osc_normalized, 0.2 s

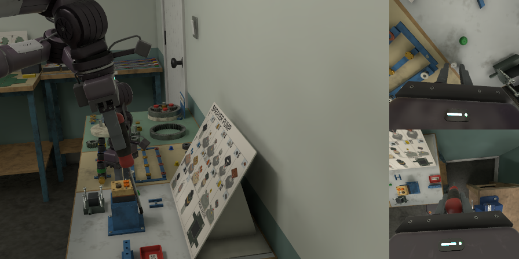R 484 -271 366, 21 0 -98, 7 -100 2, 29. L 448 275 20, -1 0 -100, -59 -81 0, 26. Base. Camera 539 -1042 646, 10 94 -33, 99 -11 -3

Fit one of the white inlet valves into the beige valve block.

[0.000, 0.000, 0.000, 0.000, 0.000, 0.000, 1.00, 0.003, -0.002, -0.009, 0.000, 0.000, 0.000, 0.53, 0.000, 0.000, 0.000]
